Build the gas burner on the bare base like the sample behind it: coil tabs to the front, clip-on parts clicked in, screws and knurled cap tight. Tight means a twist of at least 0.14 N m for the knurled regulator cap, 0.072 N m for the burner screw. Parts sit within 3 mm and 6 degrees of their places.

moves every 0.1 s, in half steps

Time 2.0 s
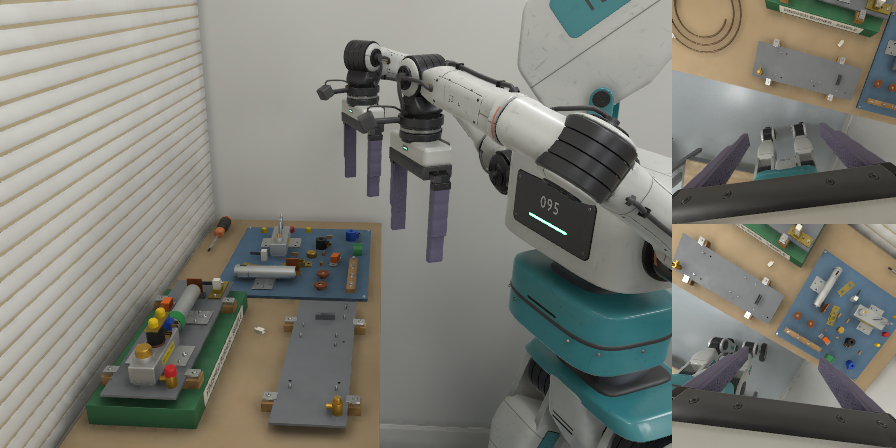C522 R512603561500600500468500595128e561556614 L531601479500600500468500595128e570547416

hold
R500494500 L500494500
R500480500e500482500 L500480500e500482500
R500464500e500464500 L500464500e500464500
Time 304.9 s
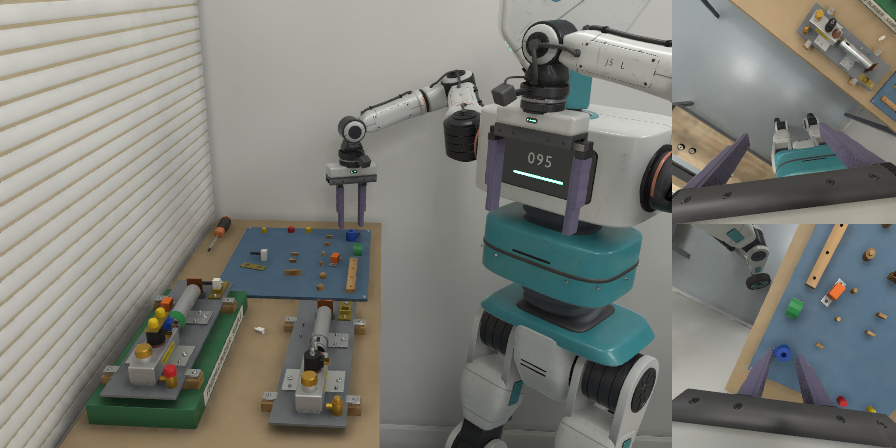C522 R507657637500600500403500474044e578566650 L575589474500600500435500576128e627535421

R500520500
R500518500
R500512500
R500506500
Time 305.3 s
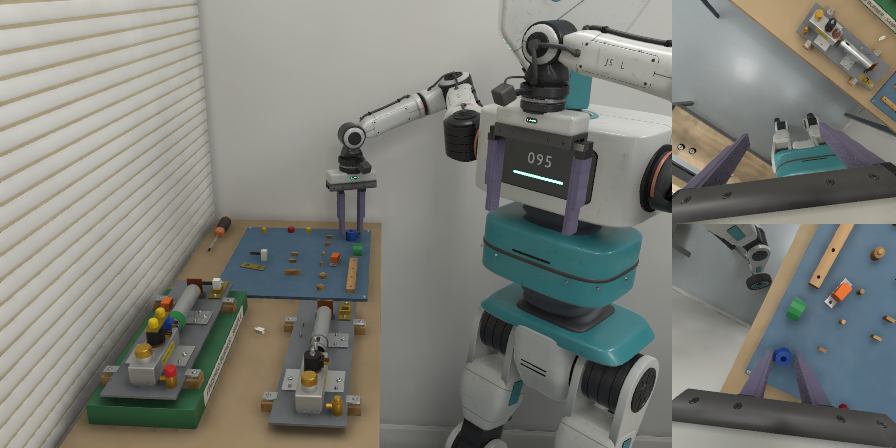C522 R507661636500600499404500472040e577567650 L575589474500600500435500576128e627535421

R500504500
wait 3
R500500500500500500460
hold
hold
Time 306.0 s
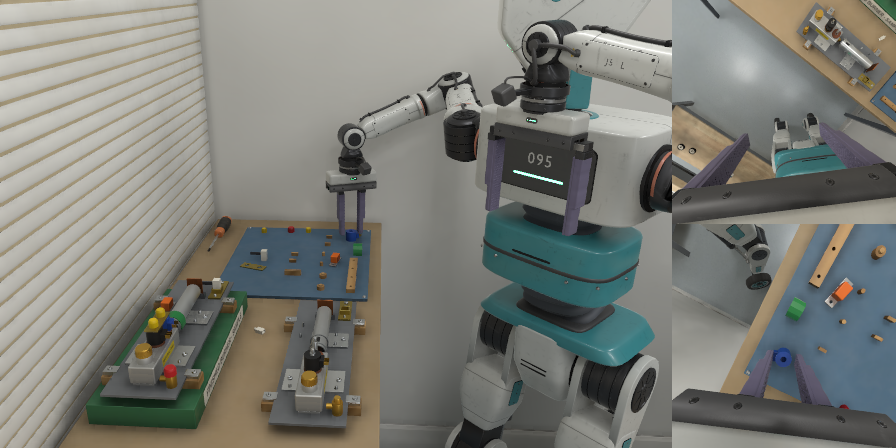C522 R507662636500600500404500472040e576568650 L575589474500600500435500576128e627535421

hold
hold
hold
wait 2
R500478498
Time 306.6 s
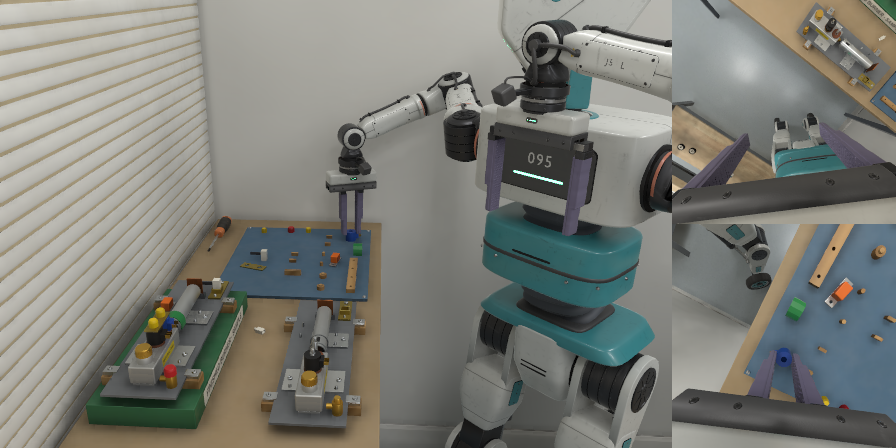C522 R507662636500600500404500472028e576568650 L575589474500600500435500576128e627535421

R498458489
R496452458500502500500e498494500
R491456424500504500500
R487464398500506500500
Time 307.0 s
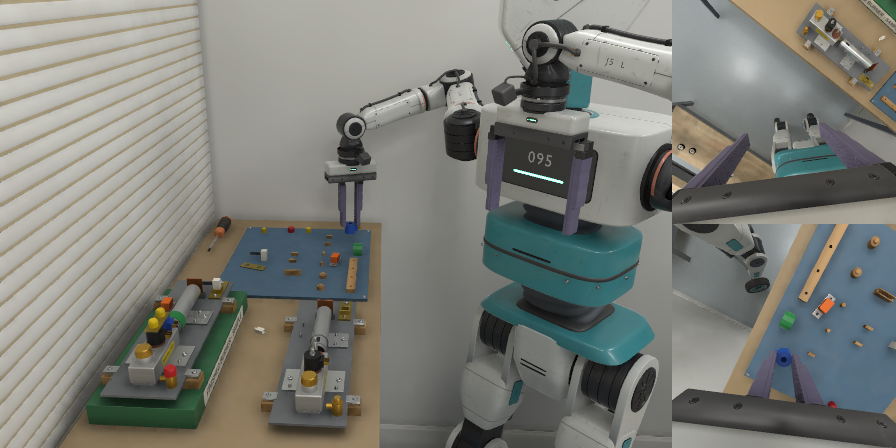C522 R506652628500600500403500474028e576566650 L575589474500600500435500576128e627535421

R487470382500506500500
R487472375500506500500
R487476375498508500500e409512495
R485478375498508500500e396522489
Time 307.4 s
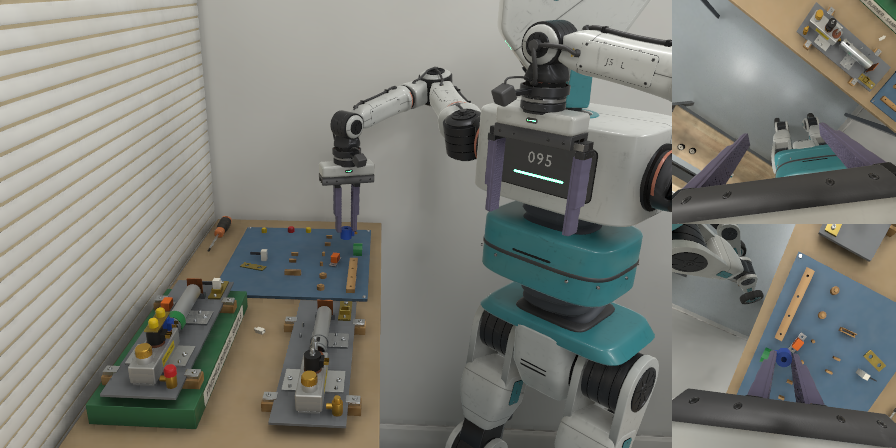C522 R504646601500600501402500479028e559565650 L575589474500600500435500576128e627535421

R485480375498508500500e384526478
R487482375498508500500e375530464
R487482375498510500500
R485480375498510500500
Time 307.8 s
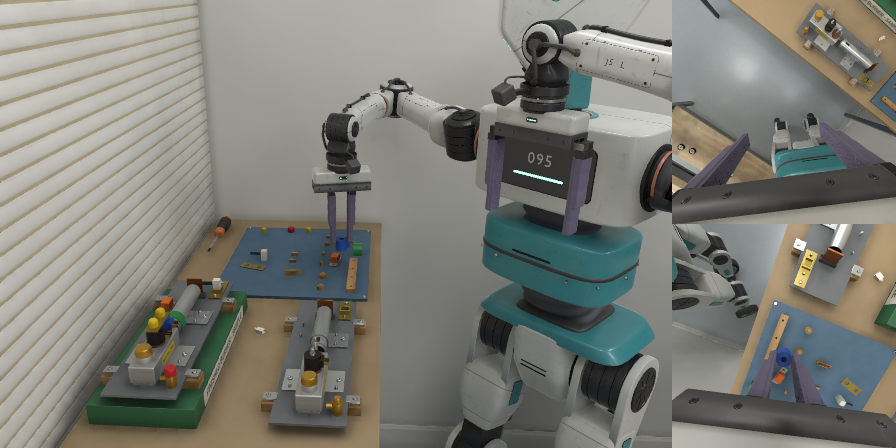C522 R501642574500600500401500485028e532572642 L575589474500600500435500576128e627535421

R485482375500508500500
R485482373500508500500
R485482373498510501500
R487482374498510501500
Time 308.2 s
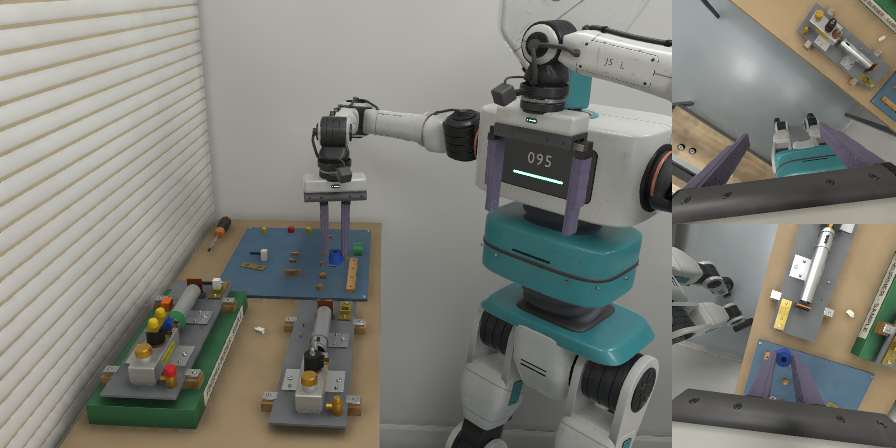C522 R497638547500600500400500492028e507581621 L575589474500600500435500576128e627535421

R487482374498508500500
R485482373498506500500e442512373
R487484374500506502500e456504374
R487484374500508502500e469496373
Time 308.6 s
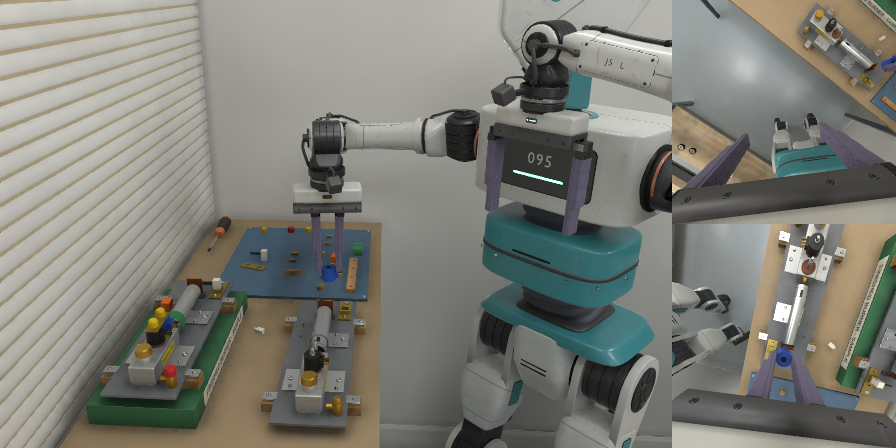C522 R494634520500600500400500497028e493584592 L575589474500600500435500576128e627535421

R487486374498508501500e481486380
R485488373498506501500e492474379
R485490375498506501500e503480385
R485496390498506501500e510488398
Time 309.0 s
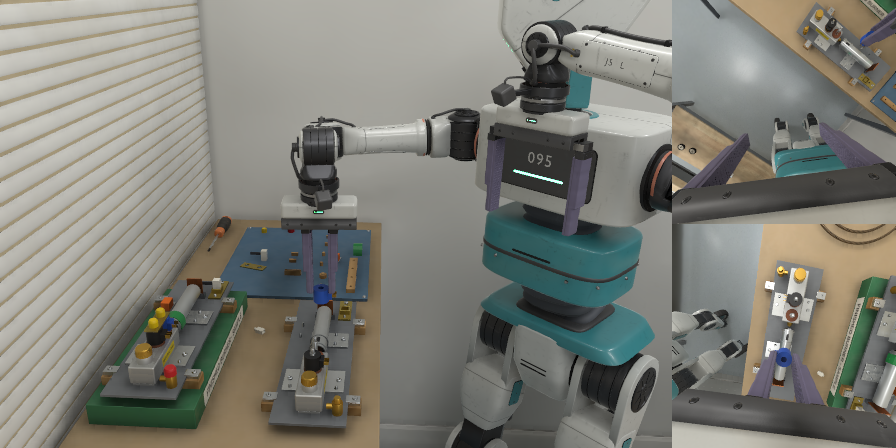C522 R492631493501600501400501503028e491580565 L575589474500600500435500576128e627535421

R489504407498504501500
R492514432
R492518455498502501500
R494522480
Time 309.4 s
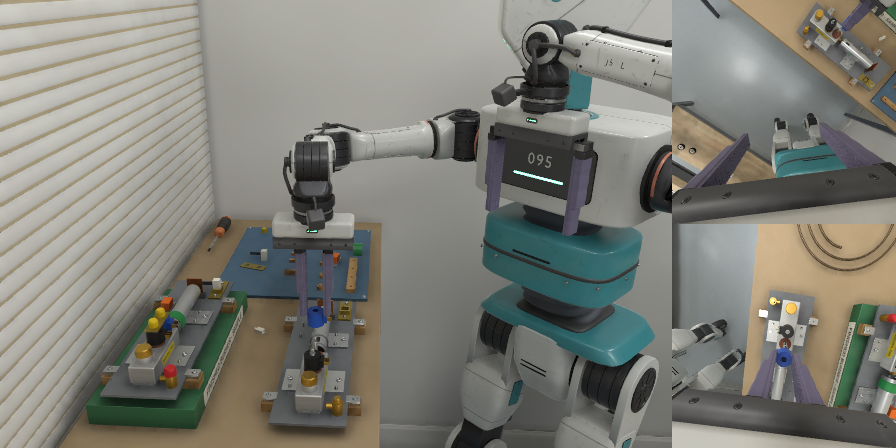C522 R490633477500600501400500506028e495580550 L575589474500600500435500576128e627535421

R497518495
R500512500
R500506500
R500504500
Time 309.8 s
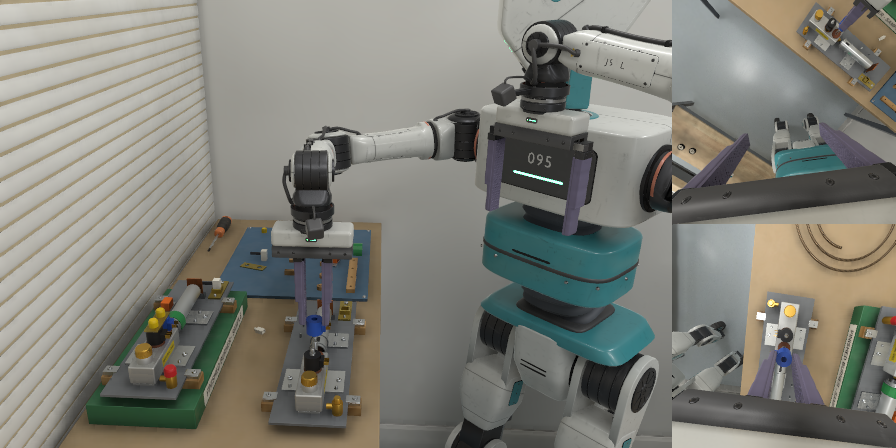C522 R490636476500600500400500506028e495581550 L575589474500600500435500576128e627535421

hold
hold
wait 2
R500504502
R500508502
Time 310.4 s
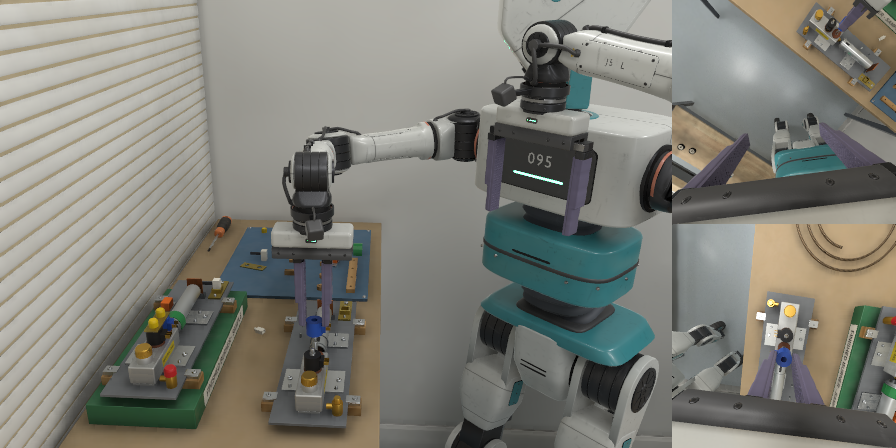C522 R490637476500600500400500506028e495582550 L575589474500600500435500576128e627535421

R500510500
R500508500
R500508500
R500508500
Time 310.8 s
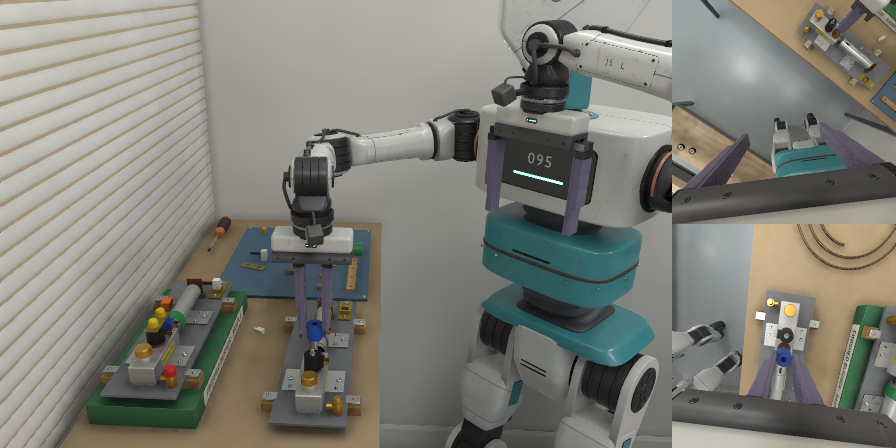C522 R490639476500600500400500506028e495583551 L575589474500600500435500576128e627535421

R500510500
R500510500
R500508500
R500506500
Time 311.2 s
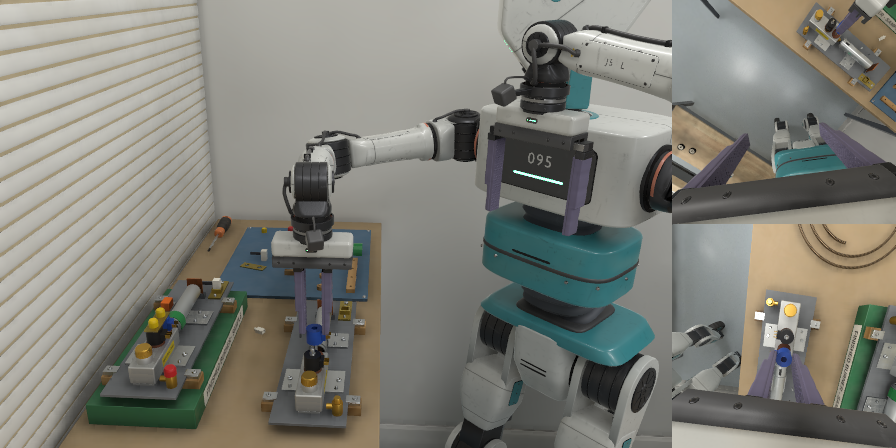C522 R490641476500600500400500506028e495584551 L575589474500600500435500576128e627535421

hold
hold
hold
R500508500
R500516500
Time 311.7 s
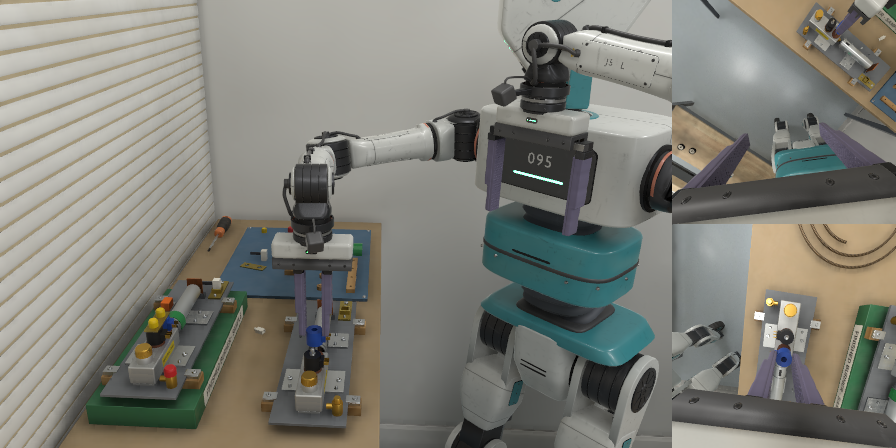C522 R490642476500600500400500506028e495584551 L575589474500600500435500576128e627535421

R500522500
R500522500
R500520500
R500514500
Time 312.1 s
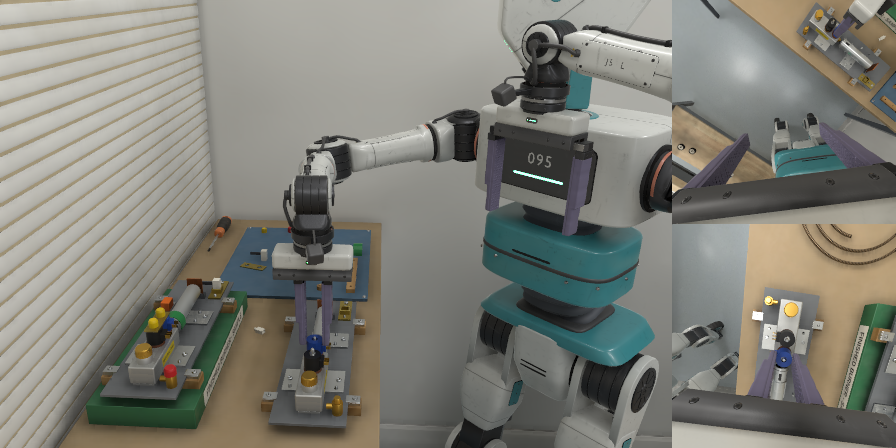C522 R490647476500600500400500506028e495587551 L575589474500600500435500576128e627535421

R500510500
R500506500
hold
hold
R500500500500500500516
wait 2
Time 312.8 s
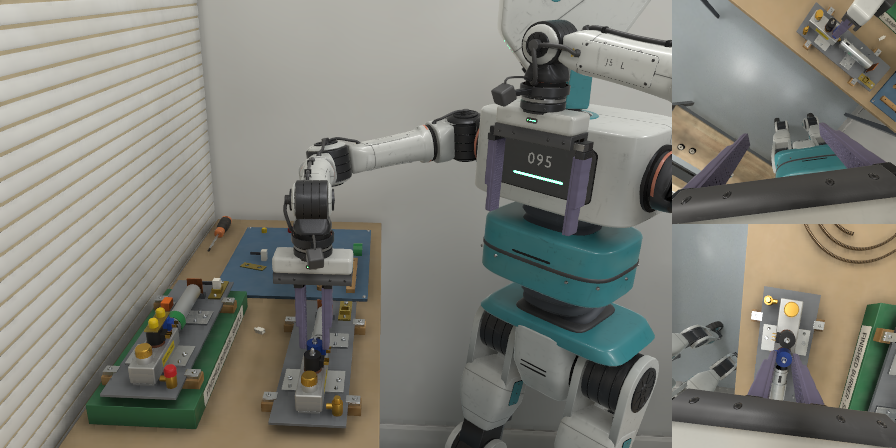C522 R490648476500600500400500506028e495587551 L575589474500600500435500576128e627535421

hold
hold
hold
hold
hold
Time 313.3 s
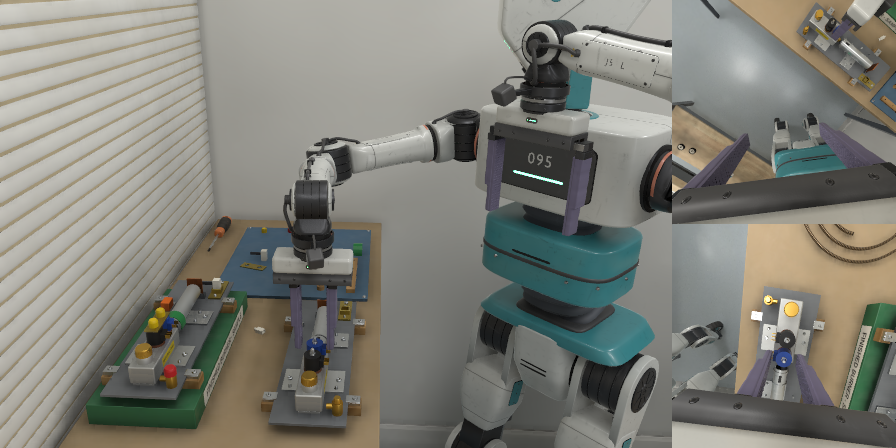C522 R490648476500600500400500506044e495587551 L575589474500600500435500576128e627535421

R500478500
R498458508500496500500
R486456540500488500500e487472536
R471470577500480500500
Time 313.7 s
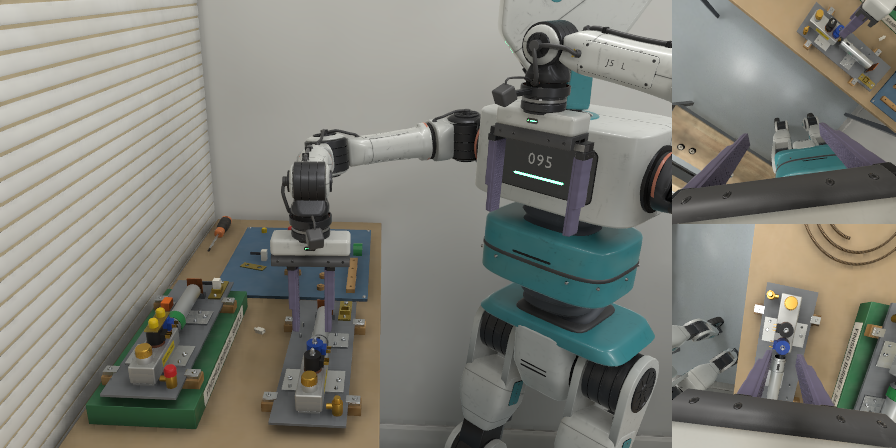C522 R488641482500600500400500500044e494584554 L575589474500600500435500576128e627536421

R458484605500474500500
R455496619500468498500
R454502625502464499500
R454506625502462500500
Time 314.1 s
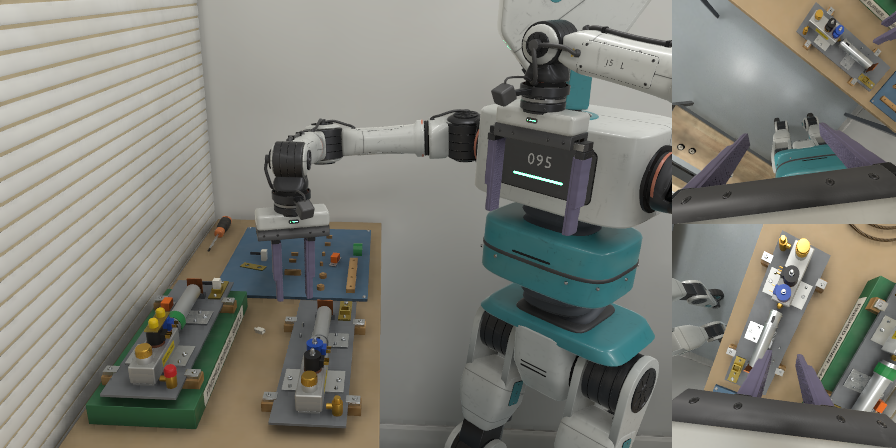C522 R478640508500600500403500476044e491584578 L575589474500600500435500576128e627536421

R454508623500460500500
R454512623502458500500e523494602
R454512623502458500500e529488595
R454510623500458498500
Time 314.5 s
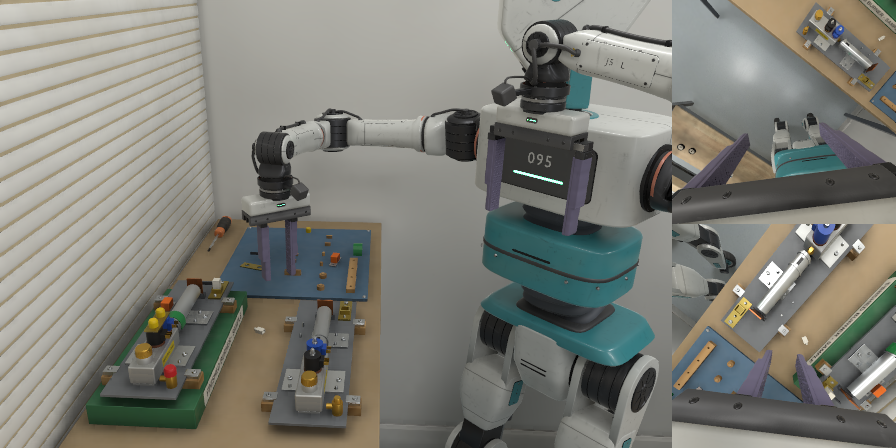C522 R468642535500600500415500447044e496583601 L575589474500600500435500576128e627535421

R454510623500458500500
R454512623502458500500
R454512623502458500500
R454514623502458500500
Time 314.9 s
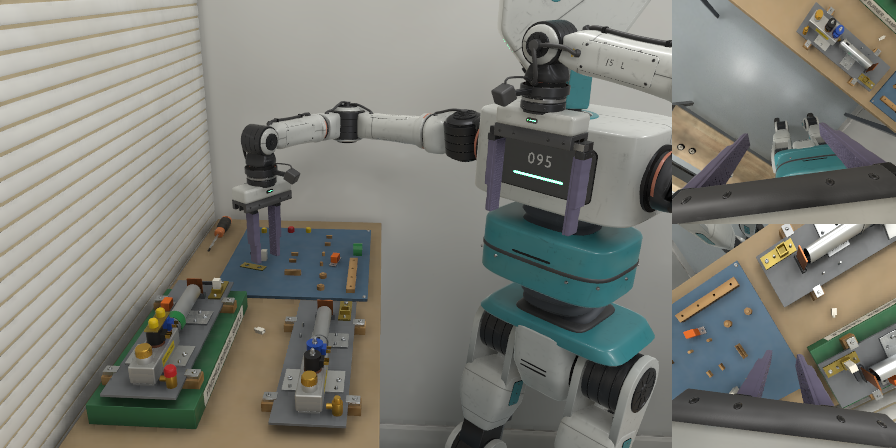C522 R458645561500600499436500424044e505581618 L575589474500600500435500576128e627536421

R454516623500462500500
R455518619500464500500
R458522605501470502500
R467526587501476502500
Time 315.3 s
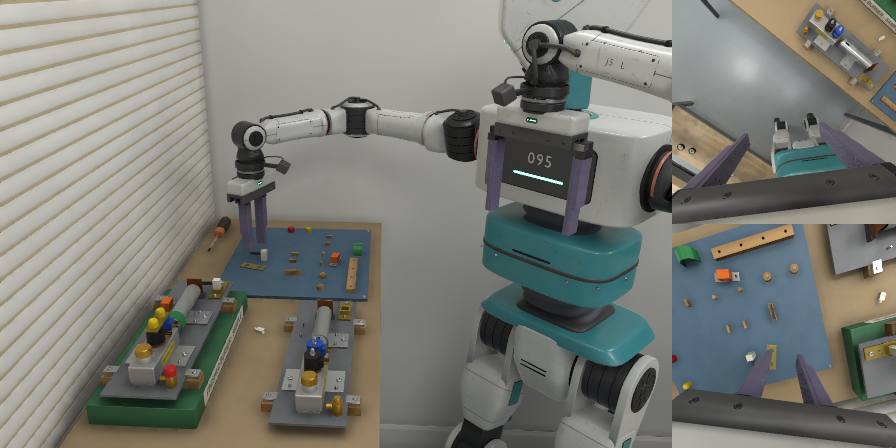C522 R448649586500600500456500410044e511580626 L575589474500600500435500576128e627536421

R477528560502482500500
R485528538502488500500
R492526517
R499520506500498500500
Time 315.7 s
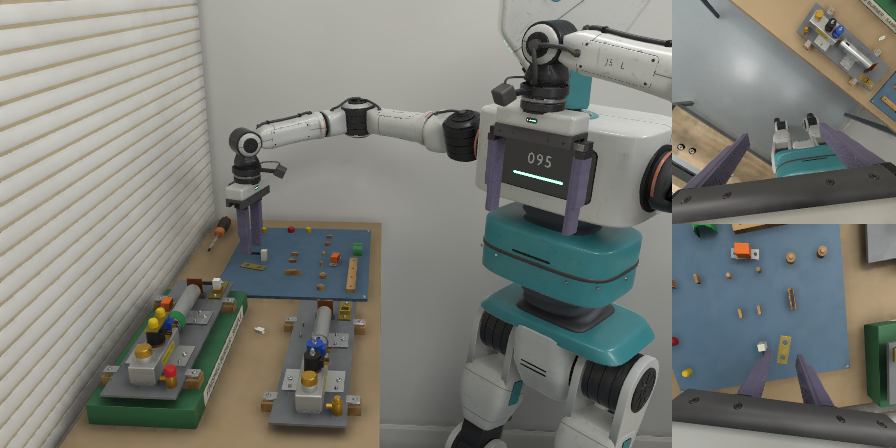C522 R446655593501600500463500407044e512580627 L575589474500600500435500576128e627535421

R500512500
R500506500
R500504500
hold
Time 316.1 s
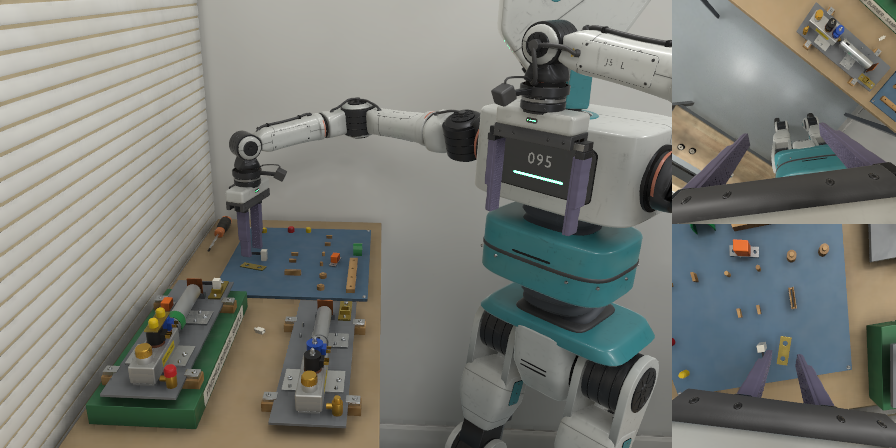C522 R446656593501600500463500407044e512580627 L575589474500600500435500576128e627535421

hold
hold
R500512500500500502491
R500524500
R502532500
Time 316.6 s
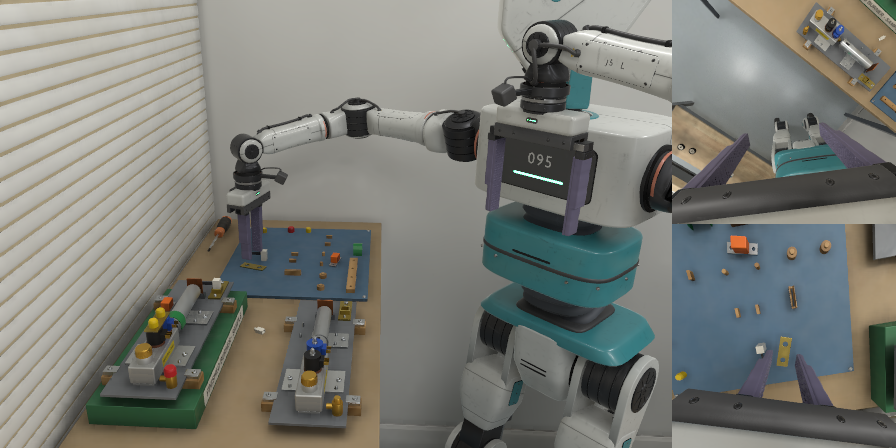C522 R446659593500600500463500407035e512580627 L575589474500600500435500576128e627535421

R500534500
R500530500
R500524500
R500516500
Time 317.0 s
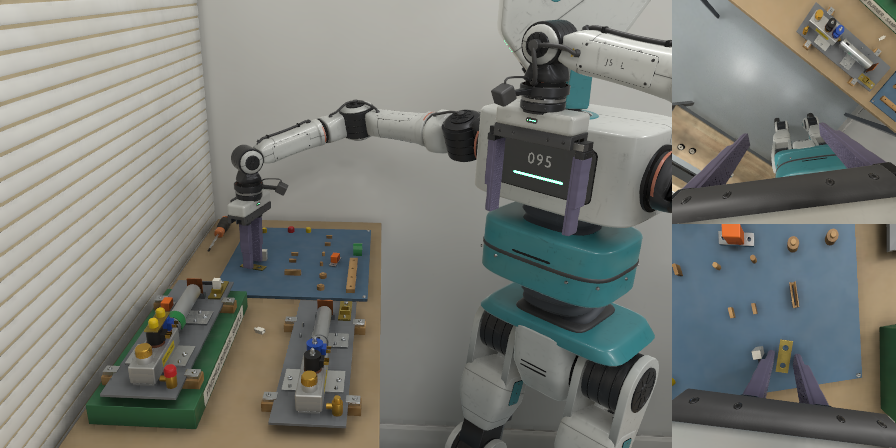C522 R446665593500600500463500407035e511581626 L575589474500600500435500576128e627535421

R500510500
hold
R500502500
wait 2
R500500500500500500465
hold
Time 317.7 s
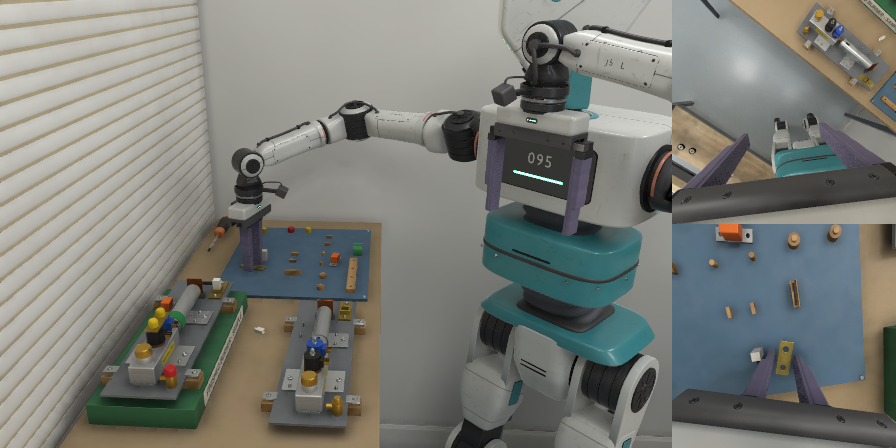C522 R446667593500600500463500407035e511582626 L575589474500600500435500576128e627535421

hold
hold
hold
hold
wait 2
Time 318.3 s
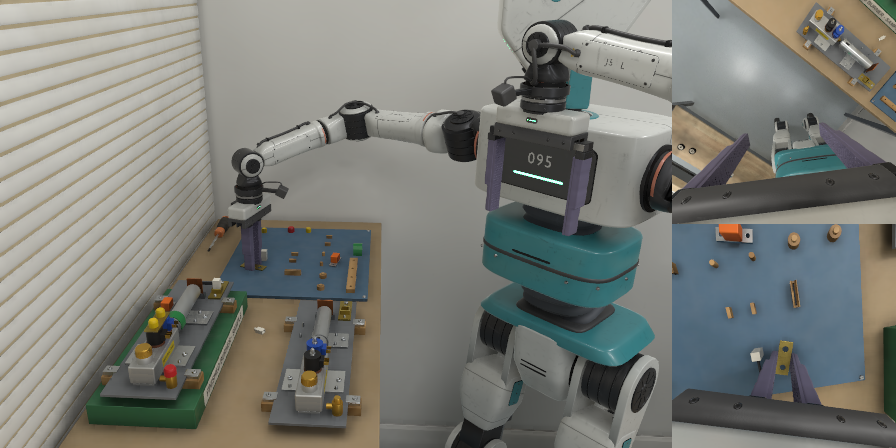C522 R446667593500600500463500407023e511582626 L575589474500600500435500576128e627535421

R500478500
R501456496
R510440476500506500500
R518438449500514498500
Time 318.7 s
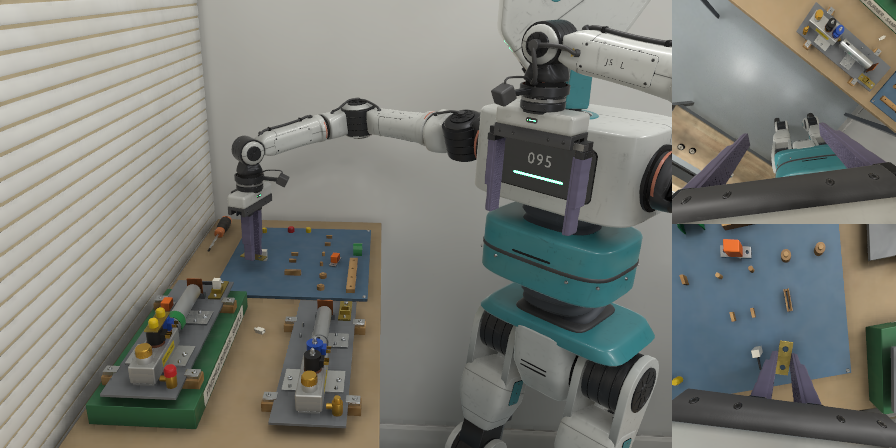C522 R447657589499600500460499408023e512580627 L575589474500600500435500576128e627535421

R528446418502522499500
R537460396500528498500
R542470387500532500500e472504471
R542474383498534500500e467502459
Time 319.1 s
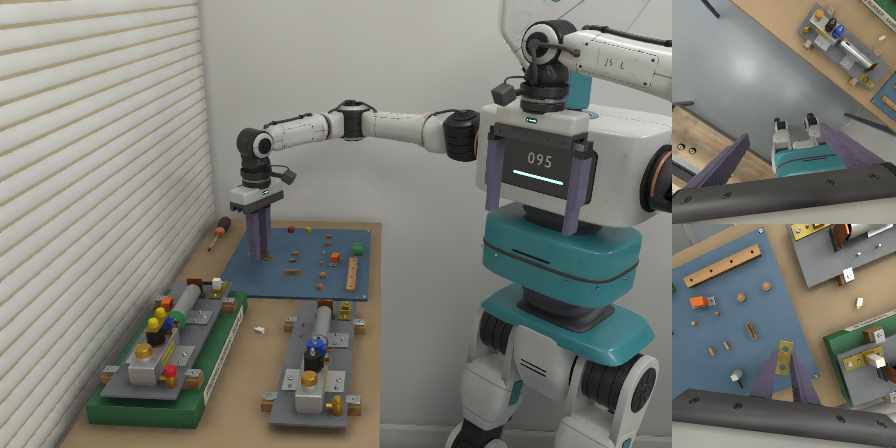C522 R455648567499600500441500419023e508581622 L575589474500600500435500576128e627535421

R542478383500536500500e463502450
R542480383500538498500
R542480383498538500500
R542480383498538500500
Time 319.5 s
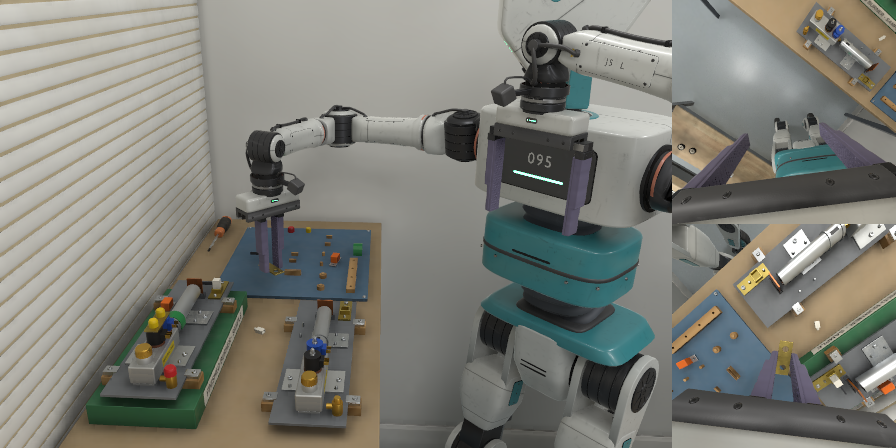C522 R464644541499600500421500438023e500582610 L575589474500600500435500576128e627535421

R542480383498540500500
R541482380500540500500
R541482382500540500500
R542482383498538500500e479494400
